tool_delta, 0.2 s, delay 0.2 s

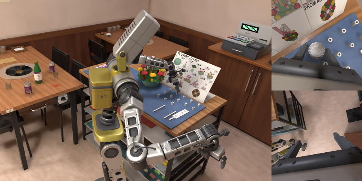R 393 782 776, 31 91 29, 69 0 -73, 110. L 406 934 1659, 42 91 -1, -3 0 -100, 62. Base. Camera 1000, 4 51 86, 100 -7 0

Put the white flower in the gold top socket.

L500500501501500500479 B500500500
